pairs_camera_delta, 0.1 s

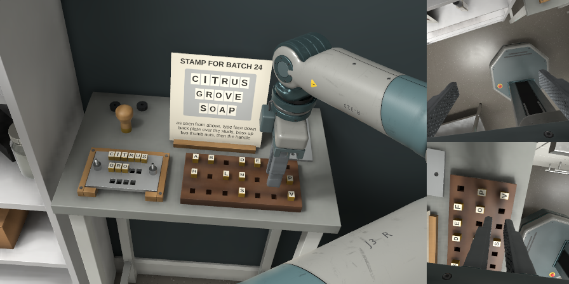R 113 61 831, -7 69 72, -5 72 -69, 19. L -443 -50 541, -6 70 72, 98 17 -9, 128. Camera 1611, 6 -69 -72

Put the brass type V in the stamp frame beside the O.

R: position x=+42 y=+17 z=+7 rotation rx=-0.1 ry=+0.3 rz=-0.3 | L: position x=+0 y=+0 z=+0 rotation rx=+0.0 ry=-0.1 rz=-0.1
